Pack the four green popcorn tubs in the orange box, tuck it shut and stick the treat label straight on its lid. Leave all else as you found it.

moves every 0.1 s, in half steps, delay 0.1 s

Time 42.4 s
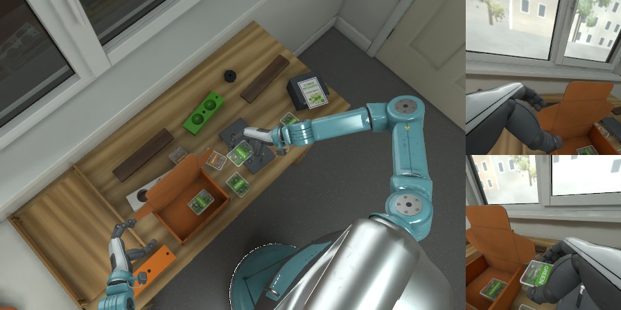C572 R519789344450572452430500572051t515513624i521578625m504579625e629732353 L449772280550564558576500435065t516493624i521413626m504414625e464743166

hold
hold
hold
hold
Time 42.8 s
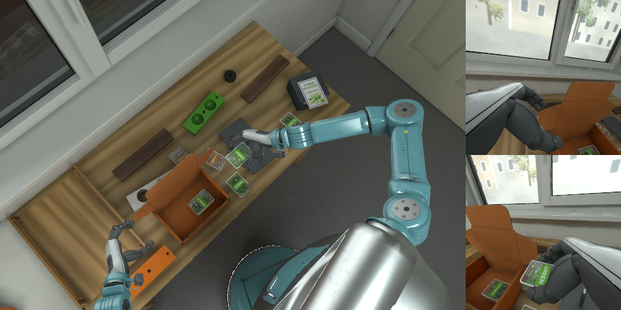C572 R519789343450572452431500572051t515513624i521578625m504579625e628732351 L448772279550564558575500434065t516493624i521413626m504414625e462743165

R497500497
R494502487
R486504472
R470510452
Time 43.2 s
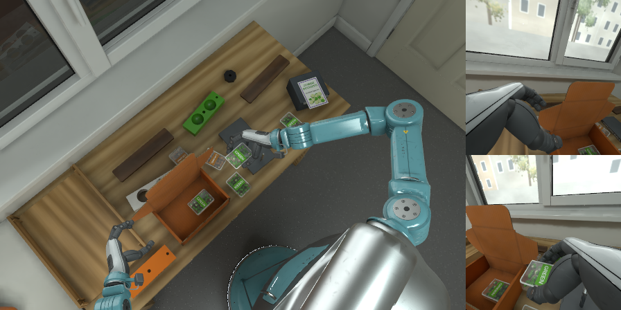C572 R518790342450572452431500572051t515513624i521578625m504579625e628733351 L448772279550564558575500434065t516493624i521413626m504414625e462743165

R456516434
R447520427
R440524428
R432530435e427552480
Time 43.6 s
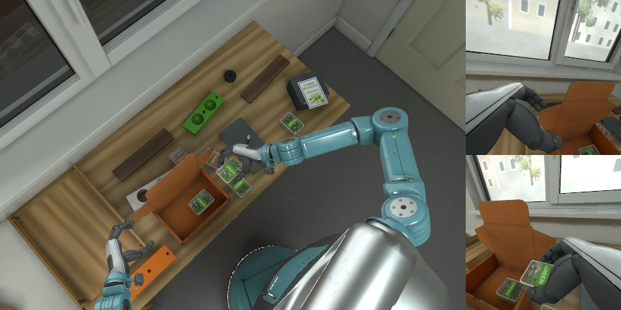C572 R510793330450572452431500572051t515513624i521578625m504579625e621743349 L448772279550564558575500434065t516493624i521413626m504414625e462743165

R429534440
R426536448
R430536456
R448528469500500500500
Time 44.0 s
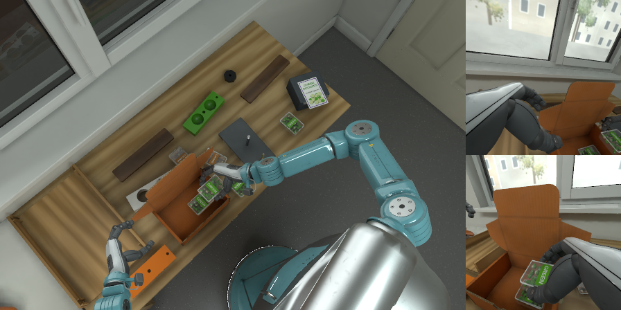C572 R494800317450572452431500572051t515513624i521578625m504579625e605754343 L448772279550564558575500434065t516493624i521413626m504414625e462743165

R467518481
R485508492
R494502497
hold
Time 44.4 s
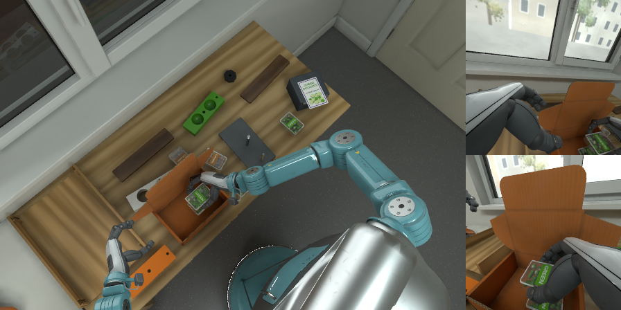C572 R486804312450572452431500572051t515513624i521578625m504579625e596758339 L448772279550564558575500434065t516493624i521413626m504414625e462743165

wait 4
R501500501
hold
hold
hold
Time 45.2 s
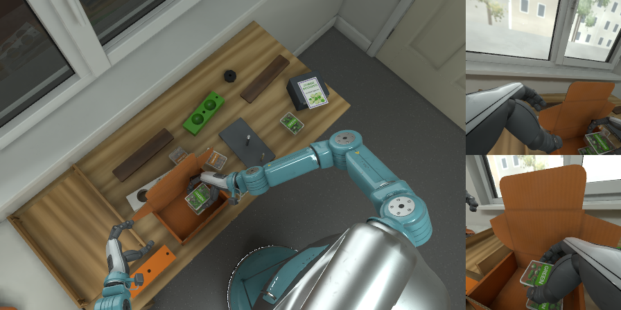C572 R486804312450572452431500572051t515513624i521578625m504579625e596758339 L448772279550564558575500434065t516493624i521413626m504414625e462743165

R501510501 Lt499494500i500505500m500505501
R501524501 Lt499488500i500510500m500511501
R500544500e496512490 Lt500488500i500511500m500512500
R500554500e494518484 Lt500494500m500503500
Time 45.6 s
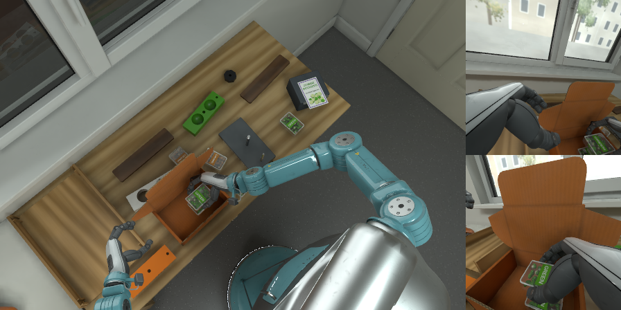C572 R487807313450572452431500572051t515513624i521578625m504579625e597759338 L448772279550564558575500434050t515485624i521420626m504422626e462743165

R500550500 Lt500497499i500502499m500501499
R500540500 Lt500501500i500503500m500503500
R500524500 Lt500497500i500504500m500505500
R500512500 Lt500500501i500501500m500499500
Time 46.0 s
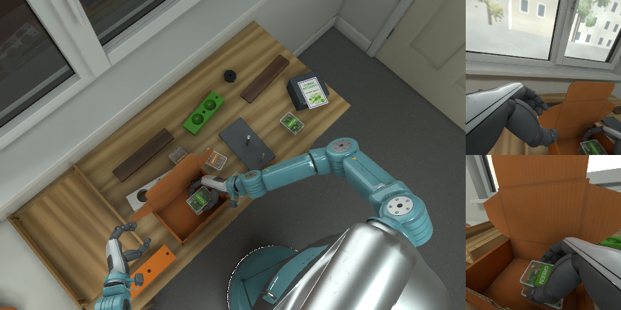C572 R486817313450572452431500572051t515513624i521578625m504579625e596763335 L448772279550564558575500434041t515482624i521426625m504426625e462743165

Lt500494499i500503499m500501499
R500500500 Lt500499500i500501500m500502500
Lt500498500i500502500m500501500
Lt500494500i500504500m500502500
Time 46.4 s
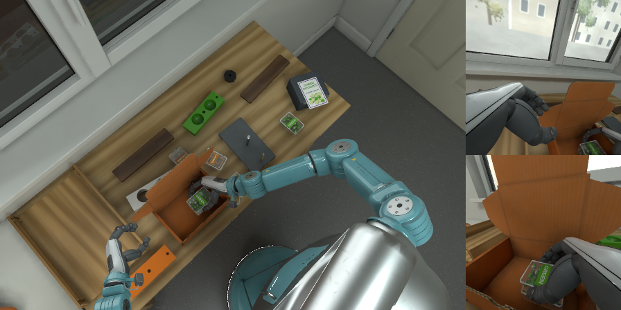C572 R486818313450572452431500572051t515513624i521578625m504579625e596764334 L448772279550564558575500434035t515478624i521429625m504428625e462743165

Rt501510499i499494499m500497500 Lt500501500i500499500m500499500
R500498500t500503500i500498500m500499500 Lt500501500i500499500m500501500
Rt500499500i500501500m500501500 Li500498500
R500498500t500499500i500501500m500501500
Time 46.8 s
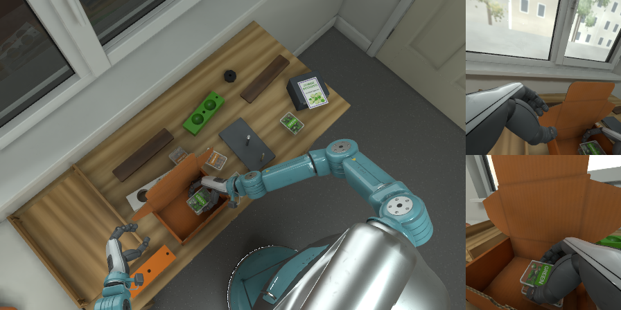C572 R486818312450572452431500572052t515513624i521579625m504579625e596764334 L448772279550564558575500434034t515478624i521429625m504428625e462743165

R500496500t500498500i500502500m500502500
R500490500t500498500i500502500m500503500
R500478500t500495500i500506500m500506500
R504450499500504500500t500490500i500511500m500510500
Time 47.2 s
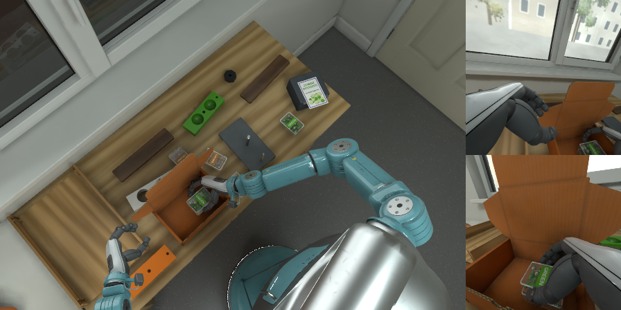C572 R486816312450572452431500572057t515510624i521582625m504582625e596764334 L448772279550564558575500434034t515478624i521429625m504429625e462743165

R510424499499512499500t500486500i500515500m500514500
R524410511500524497500m500511500e523482522
R541414525500534497500i500506500m500507500e532484520
R563442545499538496500
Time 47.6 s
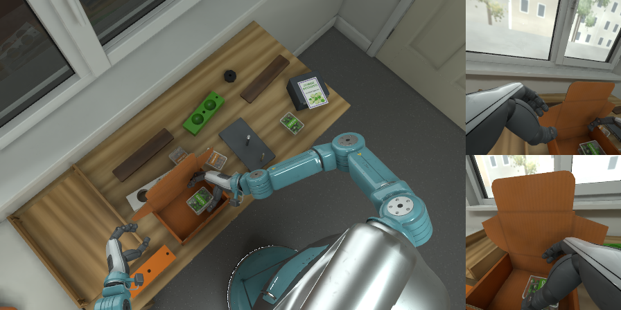C572 R490800314445573459440500580086t515496624i521597626m504597625e599761338 L448772279550564558575500434034t515478624i521429625m504429625e462743165

R578474562499538496500
R585496569500538494500
R586506570502540496500e569492502
R586506570502540496500e565486503
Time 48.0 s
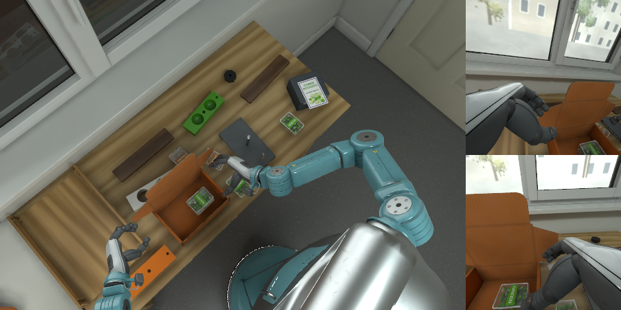C572 R506795327438574475465502594088t515495624i521598626m504598625e612759340 L448772279550564558575500434034t515478624i521429625m504429625e462743165

R585502569500538497500e562482503
R585500569499538496500e558480501
R585500569500540494500e554478500
R585500569500540494500e551478500
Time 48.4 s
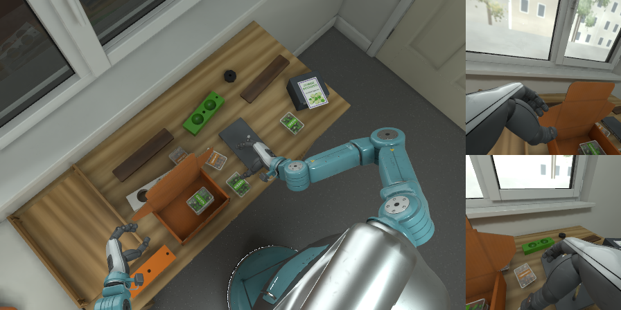C572 R524795343435576493493503600088t515495624i521598626m504598625e626755340 L448772279550564558575500434034t515478624i521429625m504429625e462743165

R583504568502540496500e548476499
R582514566500540497500e543478499
R582520566499538496500
R582526566500538494500
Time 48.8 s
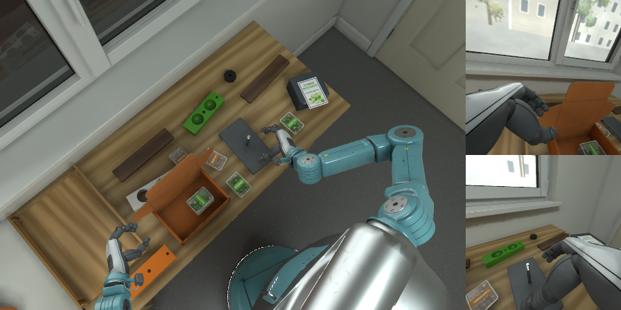C572 R542797358438578512522503597088t515495624i521598626m504598625e636750340 L448772279550564558575500434034t515478624i521429625m504429625e462743165

R580528567502540496500
R579536563500540494500
R576540563500540494500e514492498
R576542563502538496500
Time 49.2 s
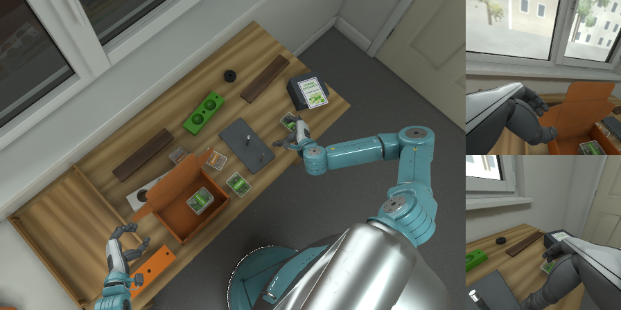C572 R560804372447580528549502587088t515495624i521598626m504598625e642748339 L448772279550564558575500434034t515478624i521429625m504429625e462743165

R571542560500536497500
R555534545499530496500
R535522530500520497500
R518512514501510499500
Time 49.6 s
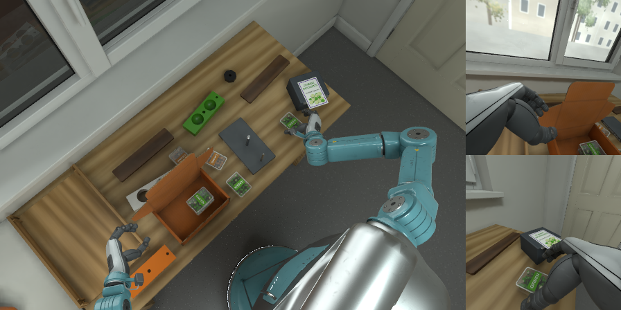C572 R573811384457581540568500573088t515495624i521598626m504598625e643748338 L448772279550564558575500434034t515478624i521429625m504429625e462743165

hold
hold
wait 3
R497500500
hold
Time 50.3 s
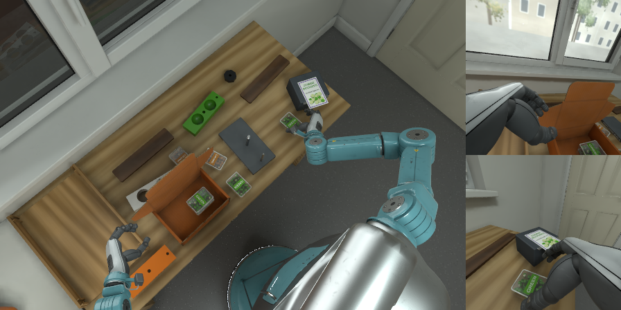C572 R575812385458581542570500571088t515495624i521598626m504598625e643748338 L448772279550564558575500434034t515478624i521429625m504429625e462743165

hold
hold
R499508501t500506500i500496500m500495500
R496520504t500511500i500490500m500489500
R491534508t500502500i500501500m500499500
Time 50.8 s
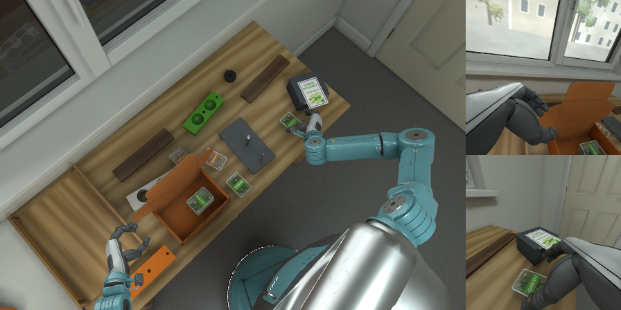C572 R574814385458581542570500571082t515499625i521595626m504596625e643749338 L448772279550564558575500434034t515478624i521429625m504429625e462743165

R488544511t500506500i500497500m500499500
R491544511t500503500m500496500
R491538508i500498500m500495500
R494526505i500498500m500496500e484510501
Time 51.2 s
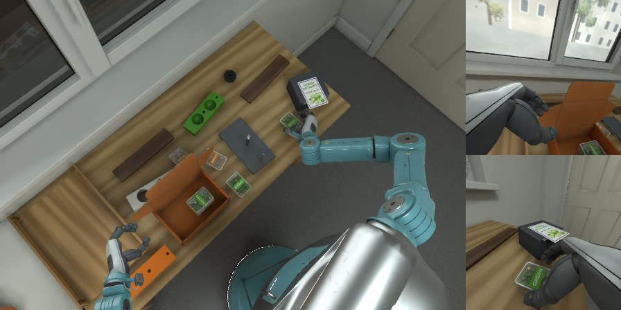C572 R572822387458581542570500571070t515505625i521591626m504590626e639754336 L448772279550564558575500434034t515478624i521429625m504429625e462743165

R497514503t500501500i500498500
hold
R500502500i500498500
Rt500501500i500501500m500499500
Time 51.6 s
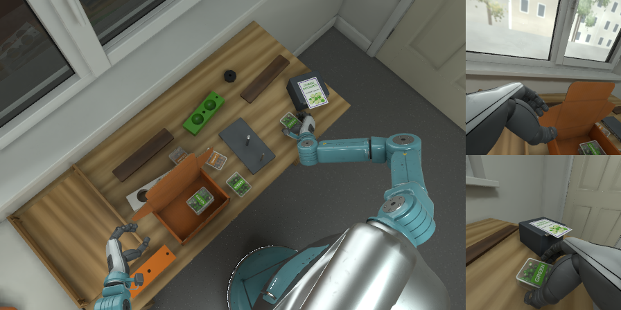C572 R572825388458581542570500571068t515506625i521589626m504588626e637755336 L448772279550564558575500434034t515478624i521429625m504429625e462743165

Rt500506500i500498500m500497500
Rt500503500
Rt500504500m500495500
Rt500504500i500498500m500495500
Ri500497500m500495500
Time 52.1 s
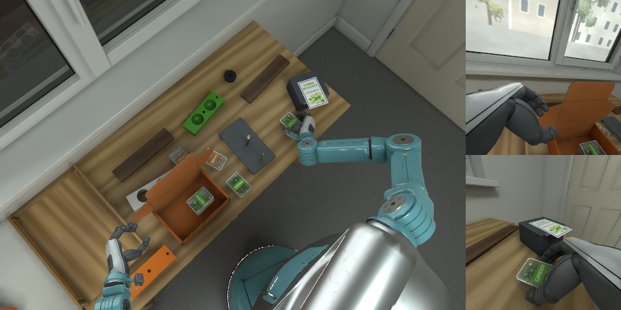C572 R572825388458581542570500571061t515510625i521587626m504584626e637755336 L448772279550564558575500434034t515478624i521429625m504429625e462743165

Rt500504500m500495500
Rt500499500i500497500m500498500
Ri500497500m500500499
Ri500497500
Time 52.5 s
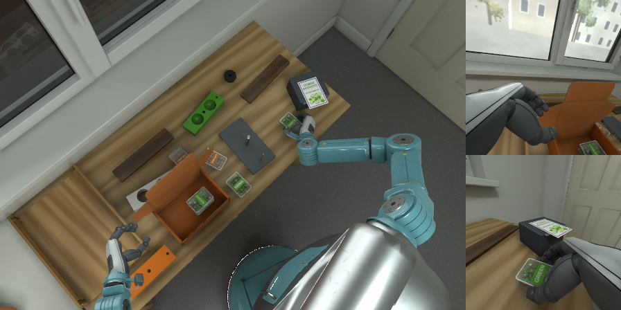C572 R572825388458581542570500571055t515512625i521584626m504580626e637755336 L448772279550564558575500434034t515478624i521429625m504429625e462743165

Ri500497500
Ri500496500
Ri500495500
Ri500495500
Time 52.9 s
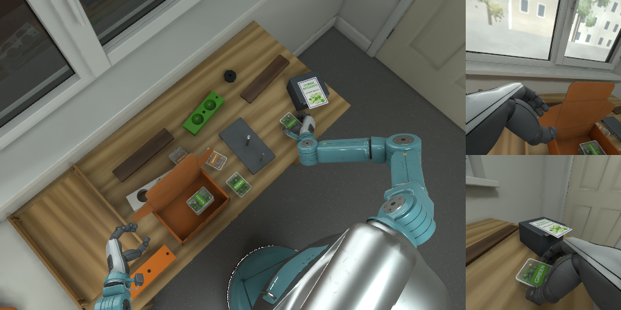C572 R572825388458581542570500571054t515511625i521580626m504581625e637755336 L448772279550564558575500434034t515478624i521429625m504429625e462743165

Rt500503499i500498499
Rt500509499i500497499m500498500
Rt501514499i500494499m500497500
Rt501512499i500493499m500497500
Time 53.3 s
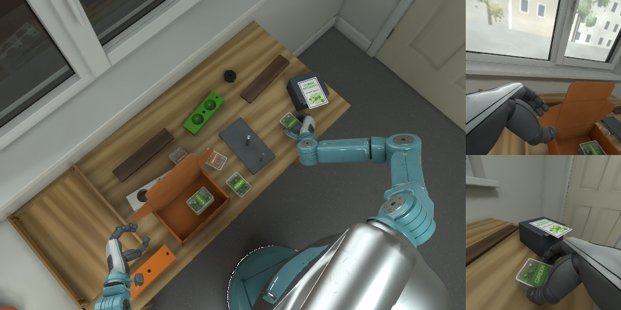C572 R572825388458581542570500571052t515513624i521579625m504580625e637755336 L448772279550564558575500434034t515478624i521429625m504429625e462743165

Rt501512499i500490499m500495500
R500494500
R500486500
R500464500m500496499
R499440499499496499500
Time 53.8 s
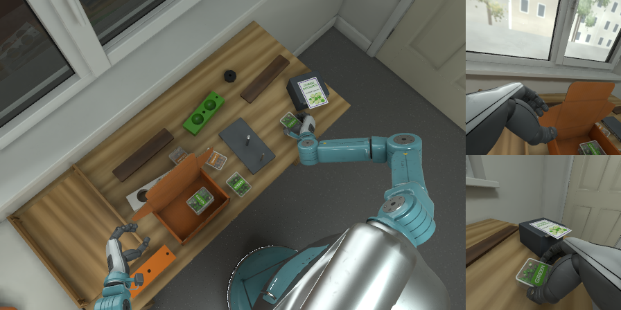C572 R572824388458581541570500571051t515513624i521578625m504579625e637755336 L448772279550564558575500434034t515478624i521429625m504429625e462743165

R492416491499484499500
R482406481497472500500
R464416460497466500500
R445438442499464499500e508472512
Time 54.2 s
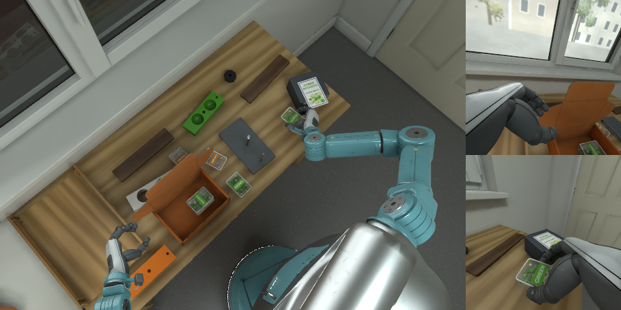C572 R570808386454581536562500578051t515513624i521578625m504579625e643746339 L448772279550564558575500434034t515478624i521429625m504429625e462743165

R434464430500464500500
R427480426499466501500
R424488423499466501500
R423490424500466503500
